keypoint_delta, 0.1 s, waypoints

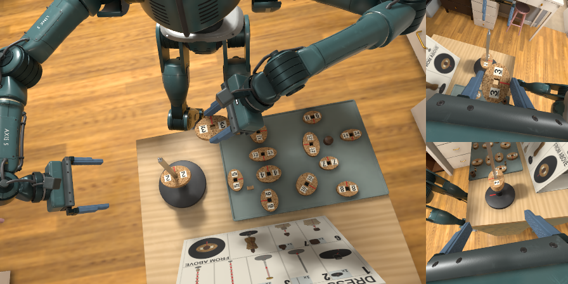R -355 715 147, 68 71 18, 25 0 -97, 110. L -51 590 247, -66 74 -13, -20 -1 98, 56. Base. Camera 900, -8 94 33, 100 9 0

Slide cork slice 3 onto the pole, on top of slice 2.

R500500500 L411481448502498498494498510 B500500500
